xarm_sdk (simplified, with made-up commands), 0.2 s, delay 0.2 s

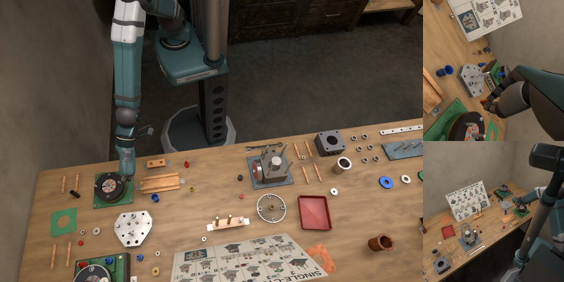R 402 530 153, 41 4 -91, 12 99 10, 0, tips 15 38 124, 17 53 125, 6 44 66. Base. Camera 214 951 1014, -16 -47 -87, -94 33 -1
arm.set_servo_cartesian([401.5, 529.7, 153.5, 173.8, 23.7, 170.8])
arm.set_gripper_position(0)
arm.move_thumb(14.7, 38.5, 123.9)
arm.move_index(16.7, 53.2, 125.1)
arm.move_middle(6.2, 43.6, 65.5)
base.move(0.0, 0.0, 0.0)

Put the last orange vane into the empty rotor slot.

arm.set_servo_cartesian([489.2, 499.9, 150.0, 174.2, 26.9, 166.4])
arm.move_thumb(16.0, 49.1, 119.6)
arm.move_index(18.4, 41.8, 120.1)
arm.move_middle(6.3, 44.6, 62.3)
